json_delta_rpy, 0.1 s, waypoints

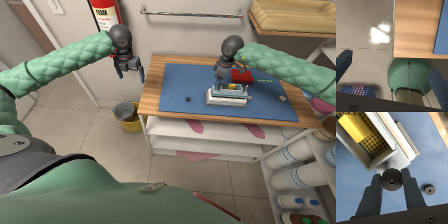R 755 -71 150, 0 0 -100, -98 20 -1, 28. L 608 360 197, 0 0 -100, 0 -100 0, 110. Base. Camera 133 24 695, 54 16 -82, 29 -96 0

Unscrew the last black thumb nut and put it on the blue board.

{"right": {"position": {"x": 0.1, "y": -0.2, "z": -0.4}, "rotation": {"roll": -0.1, "pitch": 0.1, "yaw": 17.4}, "grip": 0.16}, "left": {"position": {"x": -0.2, "y": -0.6, "z": 0.4}, "rotation": {"roll": 0.0, "pitch": -0.1, "yaw": 0.0}}, "base": {"forward": -0.4, "left": 0.6, "turn_left": 0.0}}
